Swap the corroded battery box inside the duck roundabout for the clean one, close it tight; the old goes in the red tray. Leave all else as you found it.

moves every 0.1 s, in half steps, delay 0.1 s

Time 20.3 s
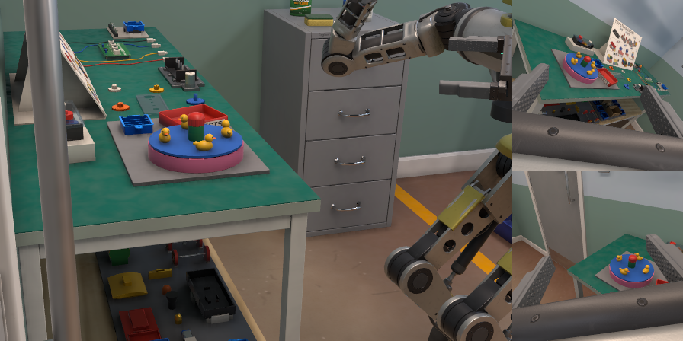C522 R546555625450507414415478548110e560609713 L580569535406507534529464589110e661630524

hold
B504500497
B514500490
B527500480
B540499470
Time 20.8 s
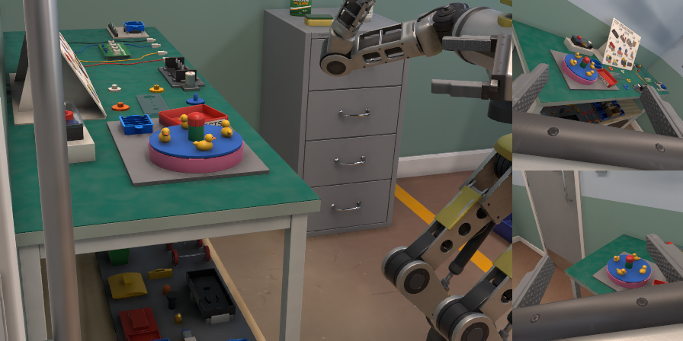C522 R541555627447507415416478550110e557609714 L572569535407507536532464588110e653630522

B551498463
R498502502 L496500501 B559498458
B563497454
B563497453
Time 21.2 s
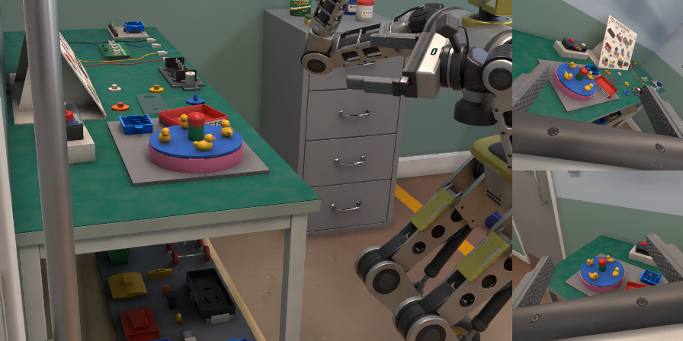C522 R517555634437507422423478560110e544609719 L537569539412507547542464583110e616630517

B560497455
B554498460
B545499466
B534499475
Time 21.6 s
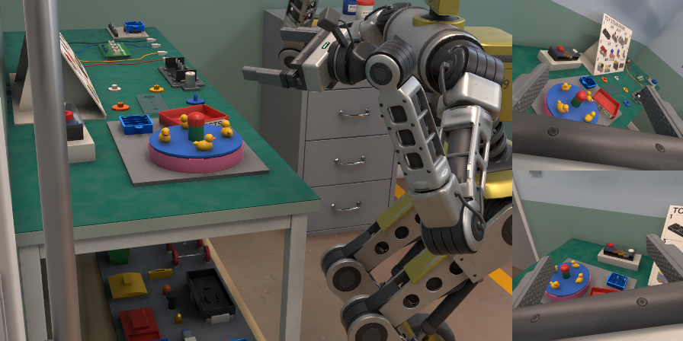C522 R495555644429507430431478569110e533609725 L503569548419507558552464578110e579630516

R502498500 B521499484
R502498498 L504500498 B508500494
hold
hold
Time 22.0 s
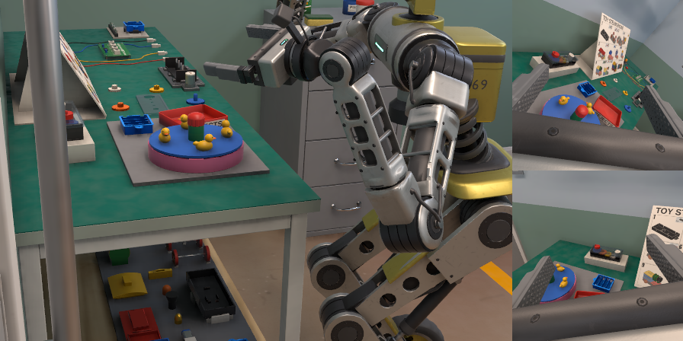C522 R490555646427507432433478571110e530609726 L495569550420507560554464576110e571630516

hold
hold
hold
L498504504488502503460
L495510509472502507460
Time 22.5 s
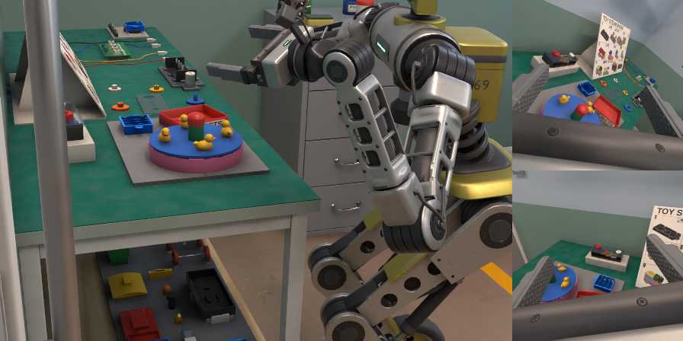C522 R490555646427507432433478571110e530609726 L496569550420507560554465576110e571630516

L491516515455506510460
L488520519443510513500
L486522521433514514500
L486524521429516516470
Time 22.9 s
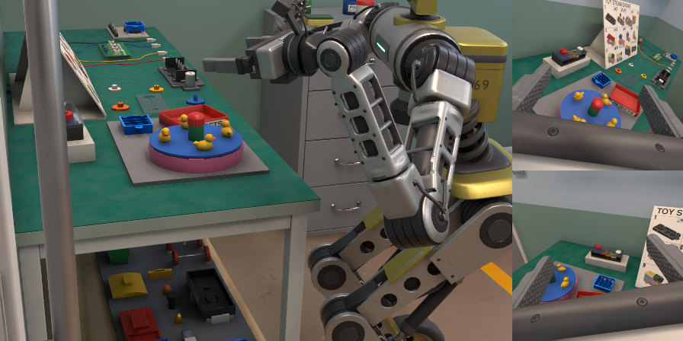C522 R490555646427507432433478571110e530609726 L493573554422522559560498580074e570622510

L488526523429522516500
L488526523429526514500e478446480
L488524523431530514500
L488524521431534512500
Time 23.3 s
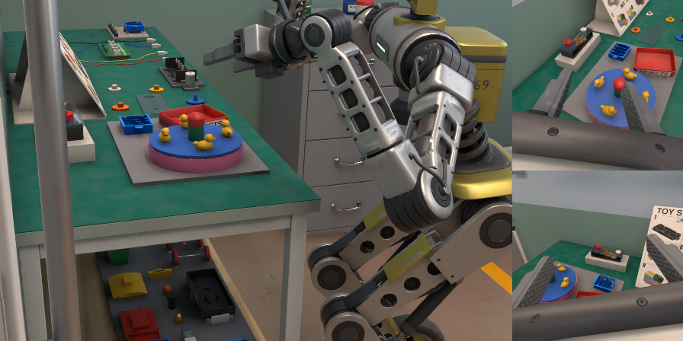C522 R490555646427507432433478571110e530609726 L491578558428544554570543558060e566611505

L488526521433536512500
L488526521435540512500
L488526523438544508500
L488522521440548507500
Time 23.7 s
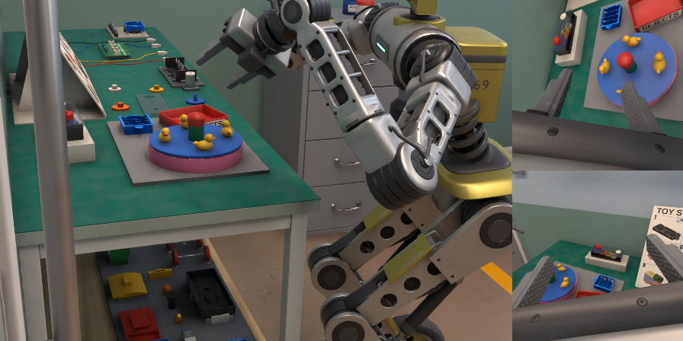C522 R490555646427507432433478571110e530609726 L488584563438563547574566509060e557602506

L490522521442550505500
L490524521442552503500
L490522521446556503500e456466522
L490522521450558501500e469452513
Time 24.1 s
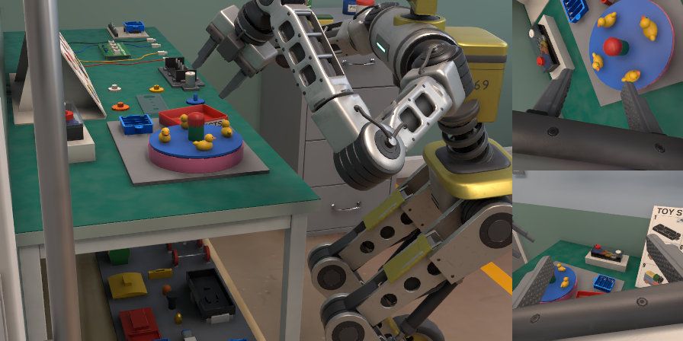C522 R490555646427507432433478571110e530609726 L485589567452580536565560454060e545596512

L490522521452560498500e469446515
L490522521453562496500e471446517
Re502500502 L490522521457566494500e472442521
L492520519461566491500e474444524
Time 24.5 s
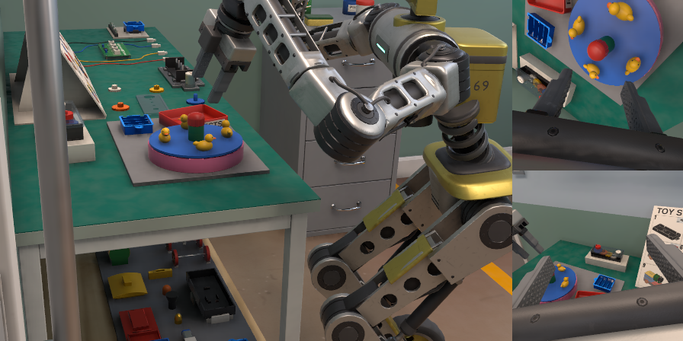C522 R490555646427507432433478571110e530609726 L483593572467591525535536414060e539584515

L492522521465566489500e474440528
L490520521467568487500e473442535
L490518519470568485500e470454541
L492518519474566484500e468462545
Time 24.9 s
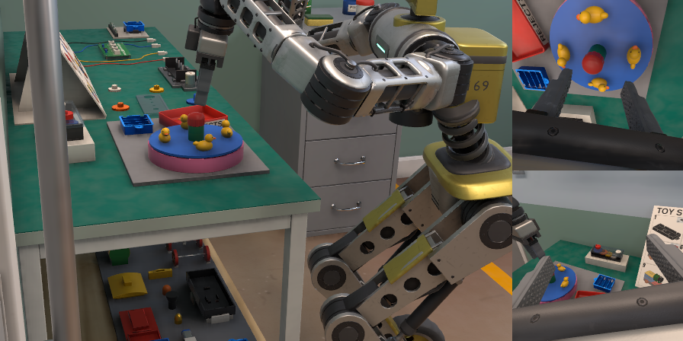C522 R490555646427507432433478571110e530609726 L481598576485598512490510401060e533573523

L493518517481558486500e474470541
L495512512485546487500e483470534
L497506506491530491500e490476523
L498504504495516494500
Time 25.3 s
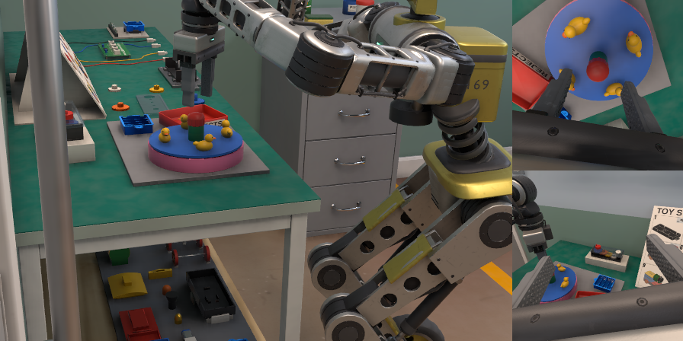C522 R490555646427507432433478571110e530609726 L480601579498600501454500411060e529567530

L498502502498506498500
hold
hold
hold
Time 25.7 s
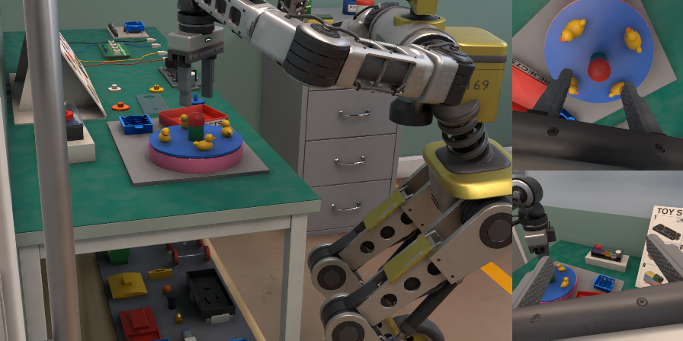C522 R490555646427507432433478571110e530609726 L480601580500600500450500414060e529566531

L500522498500500500491
L498542496
L498550496
L500542498
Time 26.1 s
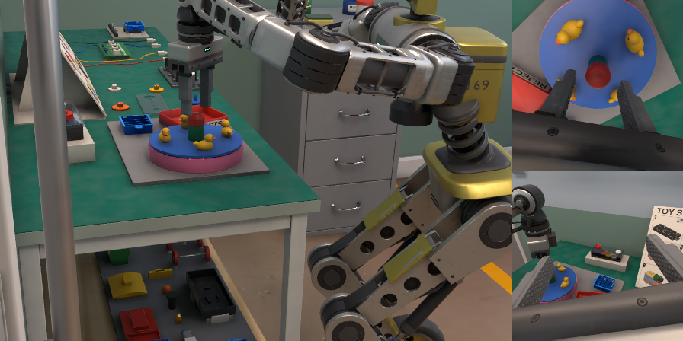C522 R490555646427507432433478571110e530609726 L479608579500600500450500414051e529570529

L500524500
hold
L500500500
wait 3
L500500500500500500460
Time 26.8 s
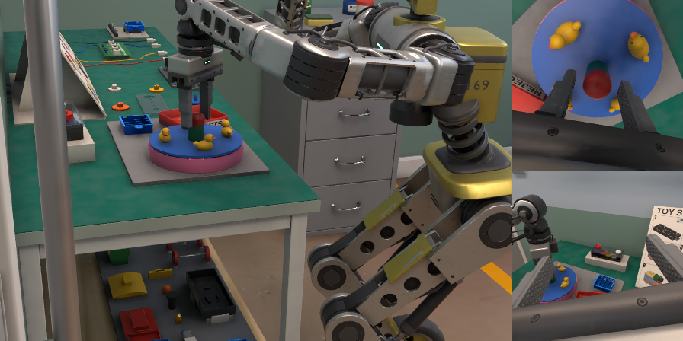C522 R490555646427507432433478571110e530609726 L479611579500600500450500414051e529571529

L500500500500500500460
L500500500500500500467
hold
L500502500500490500500
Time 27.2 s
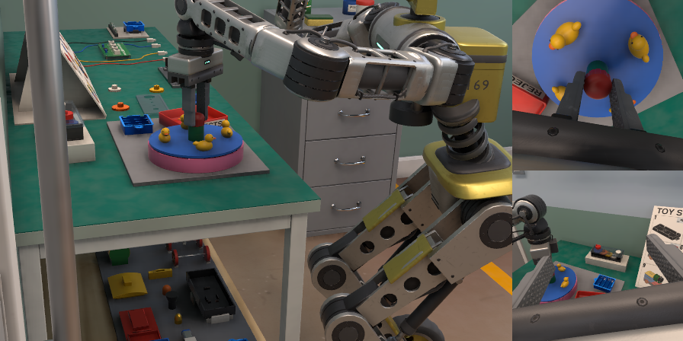C522 R490555646427507432433478571110e530609726 L479611579500600500450500414030e529571529

L500508500500472500500
L500510500500444500500
L500510500500412500500
L500510500502392500500
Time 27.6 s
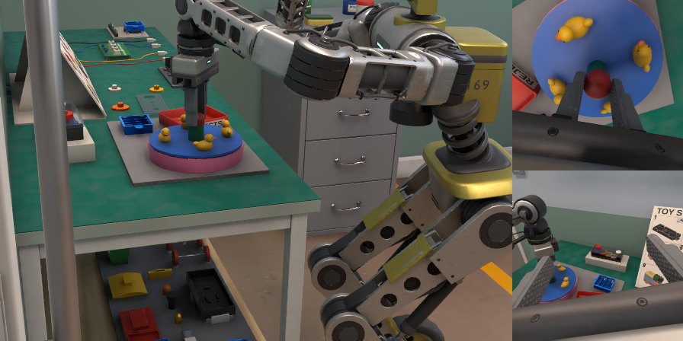C522 R490555646427507432433478571110e530609726 L479611579500600500486500401030e529571529

L500510500502386500500
L500510500500384500500
L500510500500384500500e502492500
L500510500502386500500
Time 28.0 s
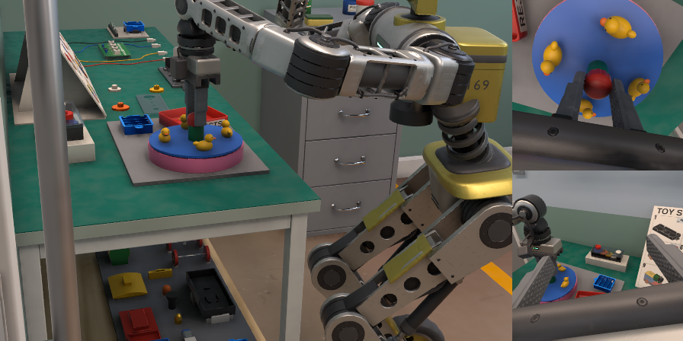C522 R490555646427507432433478571110e530609726 L479611579500600500564500423030e529570529

L500510500502386500500
L498510500500384500500
L498510500500384500500
L498510500502384500500
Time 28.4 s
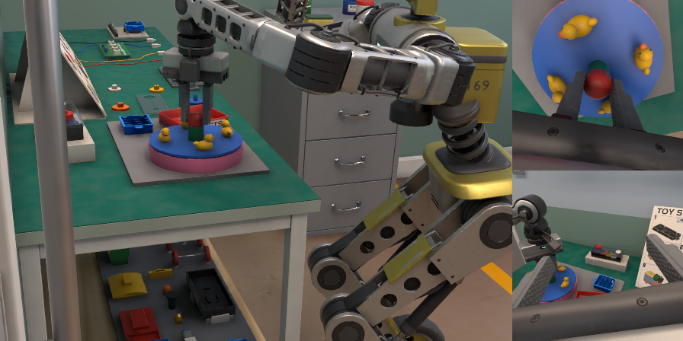C522 R490555646427507432433478571110e530609726 L479611579500600500600500495030e529568529

L498510500500384500500
L498510500500384500500e504490498
L498510500500384500500
L498510500500384500500
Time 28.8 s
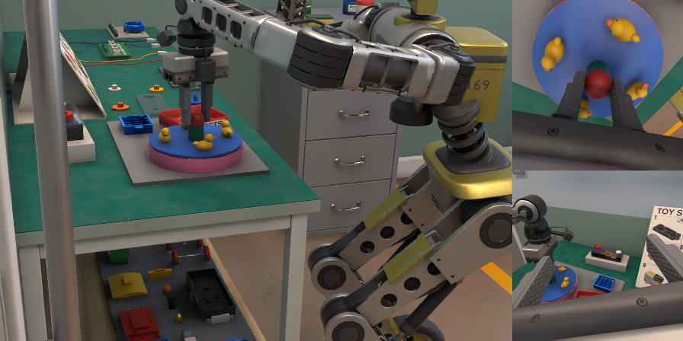C522 R490555646427507432433478571110e530609726 L479611579500600500570500571030e530566529

L498510500500384500500
L498510500500384500500
L498510500500384500500
L498510500500384500500e504490500
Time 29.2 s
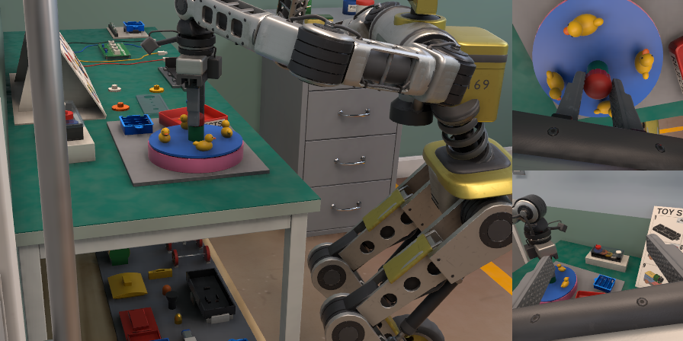C522 R490555646427507432433478571110e530609726 L479611579500600500494500600030e530565529

L498510500500386500500
L498510500500386500500
L498510500500384500500
L498510500500384500500
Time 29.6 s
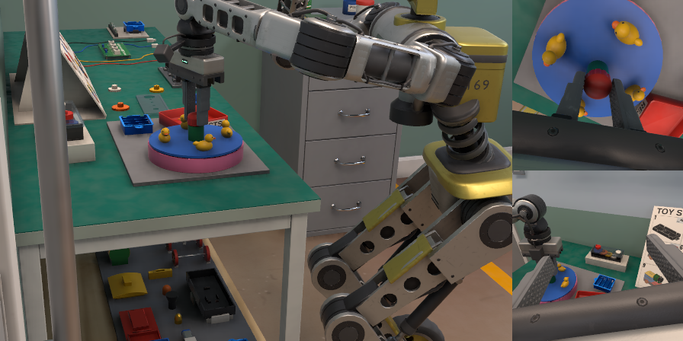C522 R490555647427507432433478571110e530609726 L479611579500600500422500563030e531563529

L498510500500384500500
L498510500500384500500e504488502
L498510500500384500500e504486502
L500510500500410500500
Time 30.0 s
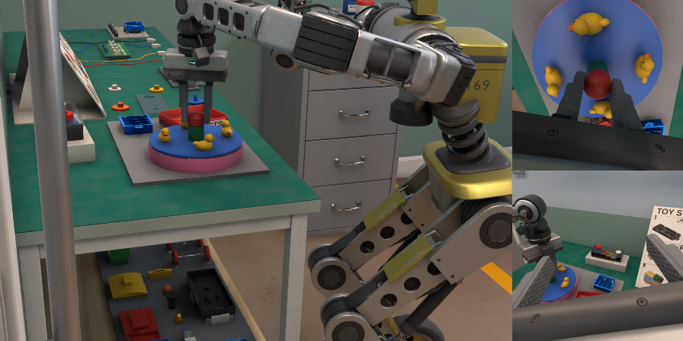C522 R490555647427507432433478571110e530609726 L479611579500600500401500484030e532560530

L500510500500454500500
hold
hold
L500500500
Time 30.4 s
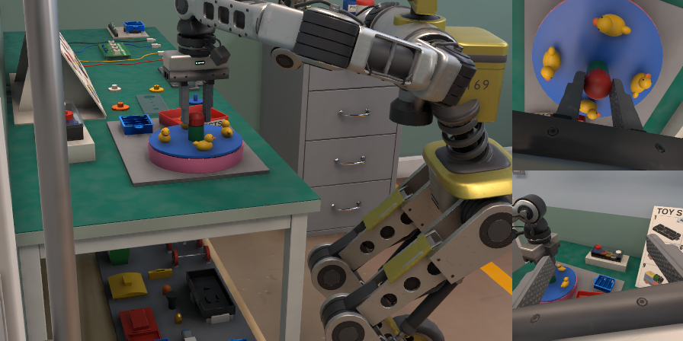C522 R490555646427507432433478571110e530609726 L479611579500600500407500464030e532560530

hold
hold
hold
L500500500500500500513
hold
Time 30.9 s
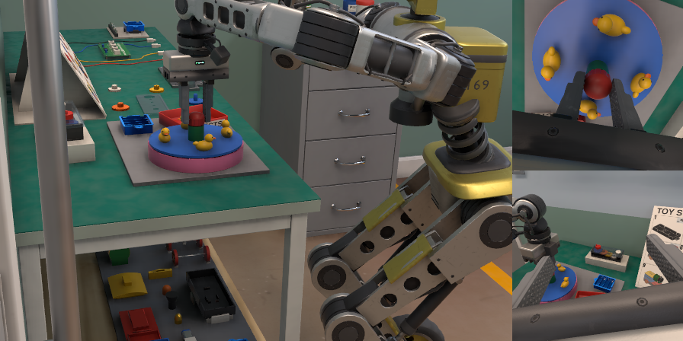C522 R490555646427507432433478571110e530609726 L479611579500600500407500465030e532560530

hold
hold
L500502500500504500500
L500500500500536500500
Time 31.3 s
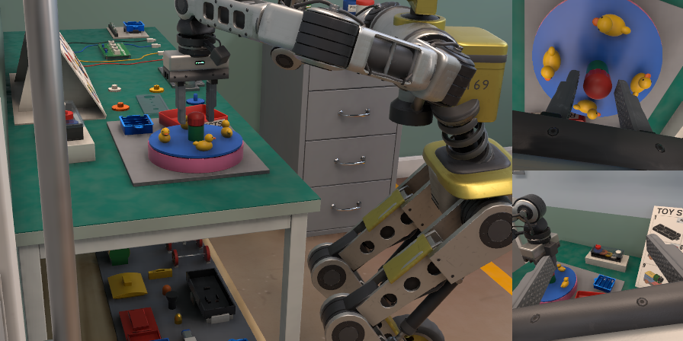C522 R490555646427507432433478571110e530609726 L479611579500600500406500465043e532560530

L500500500500580500500
L500500500500604500500
L500500500500610500500
L500498500500612500500
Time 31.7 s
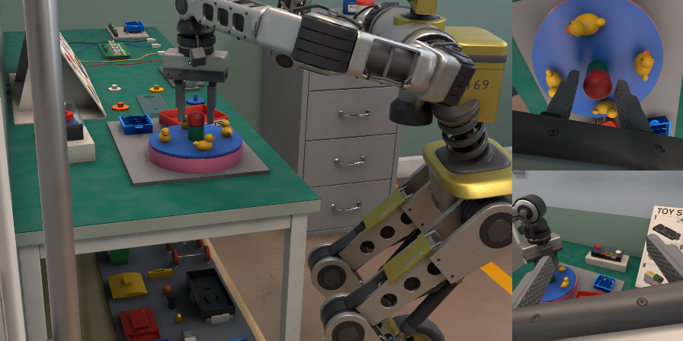C522 R490555646427507432433478571110e530609726 L479611579500600500405500531043e531562529

L500500500500612500500
L500500500500612500500
L500502500500612500500e500504498
L500500500500612500500
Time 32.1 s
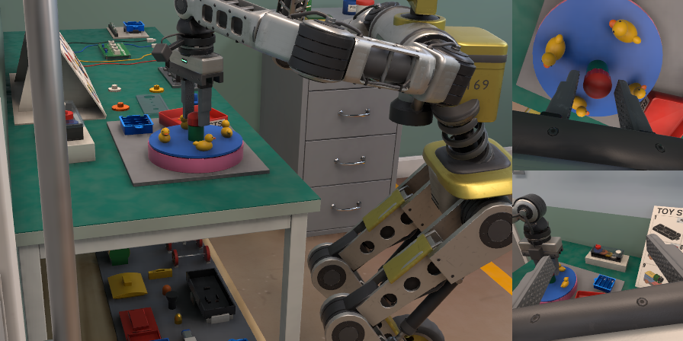C522 R490555646427507432433478571110e530609726 L479611579500600500458500591043e530564529

L500500500500612500500
L500500500500612500500
L500500500500612500500
L500500500500612500500
